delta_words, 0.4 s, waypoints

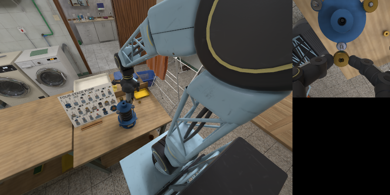R -102 501 454, 0 100 0, 10 0 100, 24, tips 0 -25 175, 30 94 176, 0 22 178, -30 98 175. Base. Camera 1632, 0 73 68, 100 0 0

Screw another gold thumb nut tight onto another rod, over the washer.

R down 4 tipaway 0 close 15t500508497i500500500m500485495r500500500 B500500500
